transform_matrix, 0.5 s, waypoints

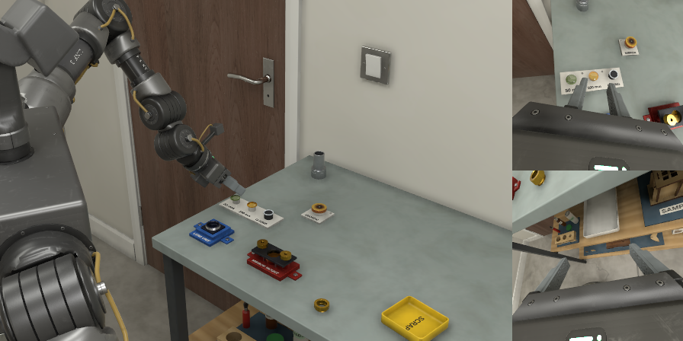R 468 -124 768, 47 57 -68, 54 -79 -29, 110. L 532 429 911, 69 8 -72, 12 -99 1, 36. Base. Camera 74 -933 1699, 31 83 -46, 93 -36 -2
right matrix: 0.696 0.544 0.469 0.468 0.233 -0.789 0.569 -0.124 0.680 -0.287 -0.675 0.768; gripper: 0.110
left matrix: 0.713 0.119 0.691 0.532 0.090 -0.993 0.079 0.429 0.695 0.006 -0.719 0.911; gripper: 0.036
base: 0.000 0.000 0.000

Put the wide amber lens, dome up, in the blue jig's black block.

right matrix: 0.696 0.544 0.469 0.468 0.232 -0.788 0.570 -0.124 0.679 -0.288 -0.675 0.767
left matrix: 0.710 0.317 0.628 0.562 0.237 -0.948 0.211 0.436 0.663 -0.001 -0.749 0.872
